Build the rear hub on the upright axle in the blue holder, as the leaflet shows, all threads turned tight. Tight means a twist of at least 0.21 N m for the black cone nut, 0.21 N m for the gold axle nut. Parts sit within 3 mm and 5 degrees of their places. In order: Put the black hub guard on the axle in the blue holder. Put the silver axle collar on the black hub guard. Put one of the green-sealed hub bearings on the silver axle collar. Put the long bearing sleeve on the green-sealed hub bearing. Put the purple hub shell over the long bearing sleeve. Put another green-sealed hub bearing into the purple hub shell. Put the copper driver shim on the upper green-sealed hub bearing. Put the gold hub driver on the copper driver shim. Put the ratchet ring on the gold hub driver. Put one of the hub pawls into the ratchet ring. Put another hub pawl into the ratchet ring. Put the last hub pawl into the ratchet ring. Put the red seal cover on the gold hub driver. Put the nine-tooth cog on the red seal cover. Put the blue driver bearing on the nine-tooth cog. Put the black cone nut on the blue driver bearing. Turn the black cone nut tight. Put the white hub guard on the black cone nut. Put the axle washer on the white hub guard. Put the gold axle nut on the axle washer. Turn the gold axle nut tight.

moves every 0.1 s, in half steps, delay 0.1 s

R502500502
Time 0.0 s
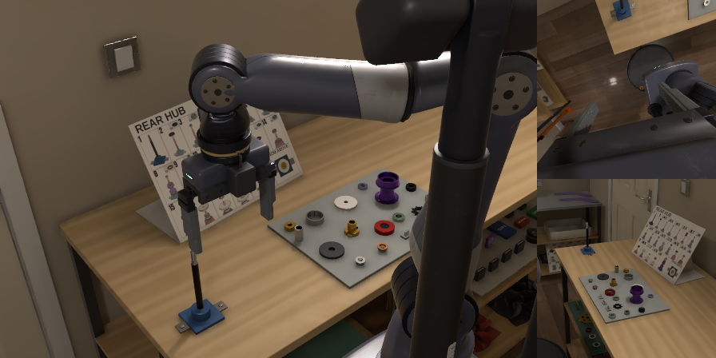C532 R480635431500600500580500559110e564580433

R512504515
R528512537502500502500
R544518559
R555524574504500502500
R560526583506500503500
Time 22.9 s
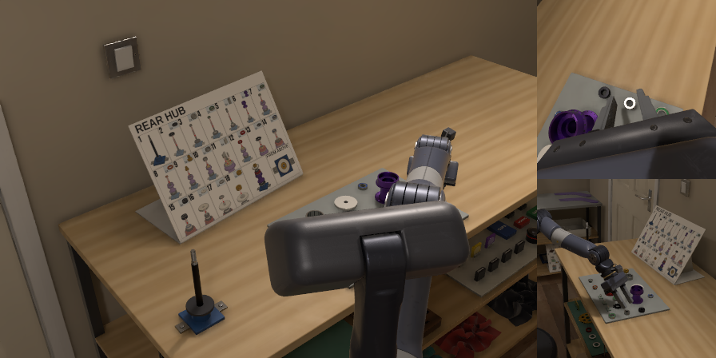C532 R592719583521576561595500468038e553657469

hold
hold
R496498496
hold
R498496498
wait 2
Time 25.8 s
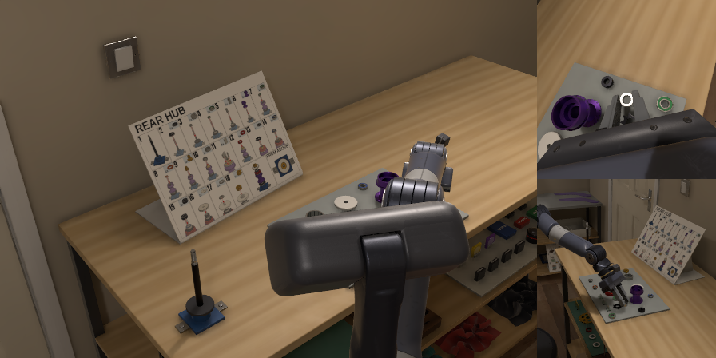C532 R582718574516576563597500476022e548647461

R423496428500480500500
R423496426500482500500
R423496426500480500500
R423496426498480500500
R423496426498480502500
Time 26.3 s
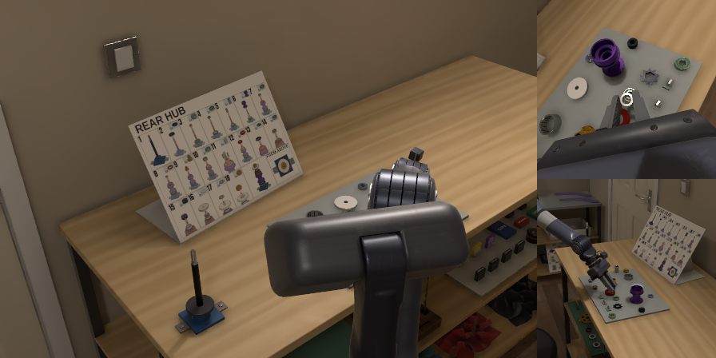C532 R563718556506576565600499492022e540634443

R423496428500480502500
R423496428500480500500
R423496428498482500500
R421492430500482502500
R420488434500480502500
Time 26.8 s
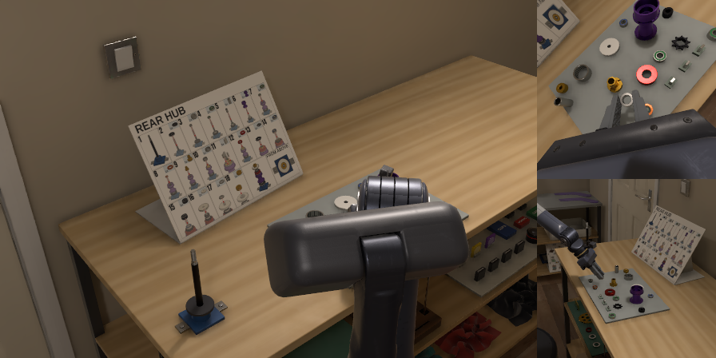C532 R542717536494576565600499510022e533627426

R418482435498480500500
R416478439498480500500
R413472443500480500500
R415468449500480502500
R413462451500482502500
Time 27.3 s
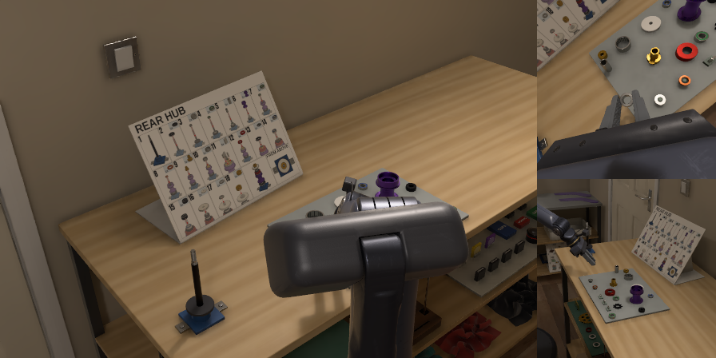C532 R516710518481576562595499530022e530624408

R414458457500482502500
R414454461500482500500
R413450465500484500500
R413448467500484502500
R413446469500482502500
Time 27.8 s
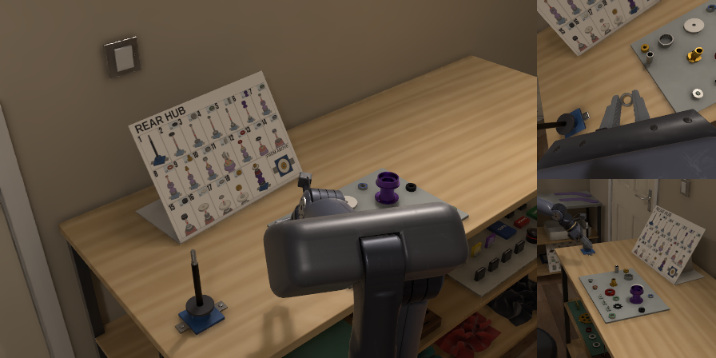C532 R493698507472576559590499544022e532624397

R413446467500482502500
R413448467500484502500
R413450467500482500500
R411454465500482500500
R412466459500482502500
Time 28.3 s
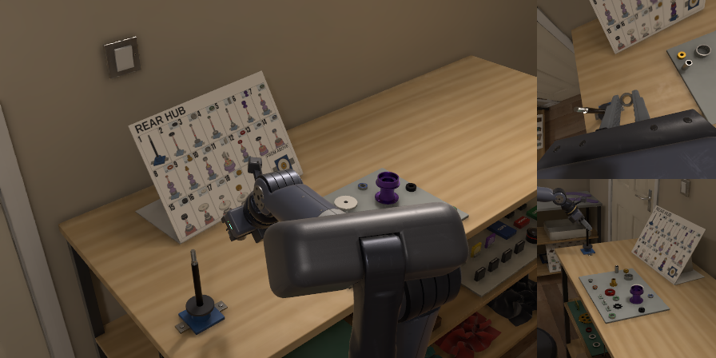C532 R472686498464576554582499557022e534624396

R414476453500482502500
R434494459498486502500
R457508471498490500500
R479510488500494500500
R494504497
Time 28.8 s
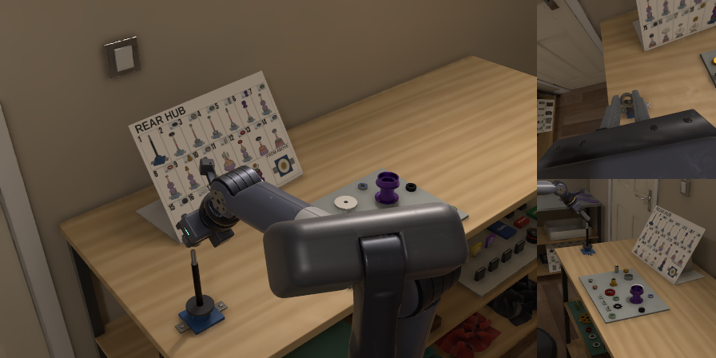C532 R454683488457576549575499566022e534624398

hold
hold
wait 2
R504500502
hold
hold
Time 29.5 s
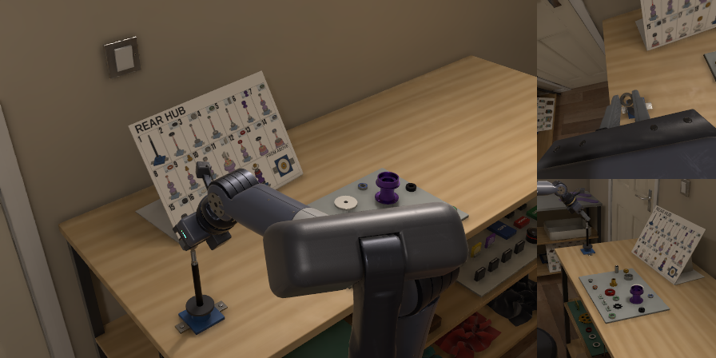C532 R454683489457576549575499567022e534624398

hold
R500520502496500498500
R500542502493500493500
R500548504489500491500
R500542502487500491500
R500528502493500493500
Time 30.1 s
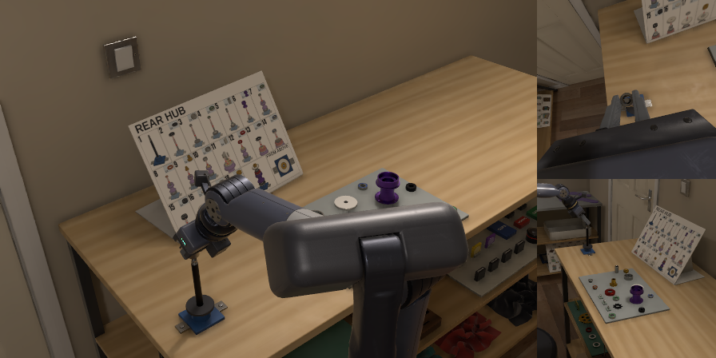C532 R454693489462582542575500567022e530624403

R500514500
R502506498
R504502496502500502500
R502504498509500509500
R502504500516500516500
